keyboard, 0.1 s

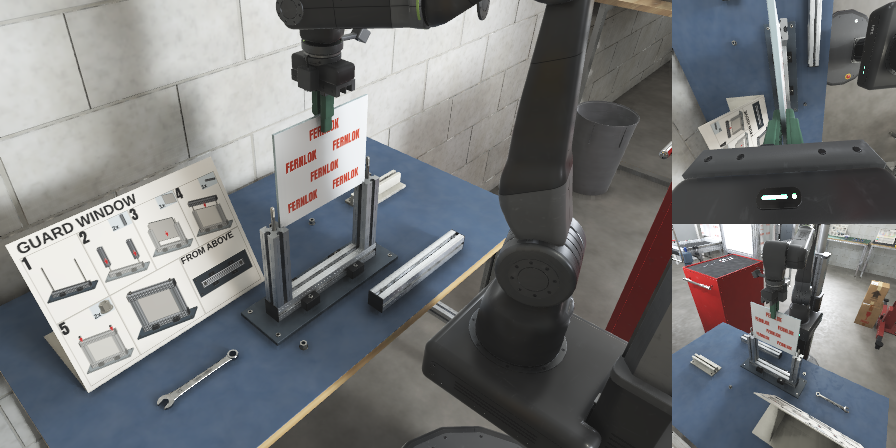R -20 445 894, 0 100 0, 72 0 -70, 6. Base. Camera 1608, 0 60 80, 100 -1 0

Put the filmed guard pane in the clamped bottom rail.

> f6 x6
